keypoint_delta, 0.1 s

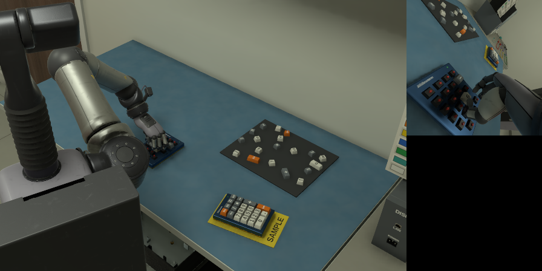R -132 951 1134, 0 100 0, 75 -1 -66, 9, tips 15 24 91, 15 55 92, 6 37 62, -9 34 55. Base. Camera 1787, 1 62 78, 100 -1 0

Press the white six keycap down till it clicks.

R501500502507502492513498486t500500500i500499500m500500500r500500500 B500500500
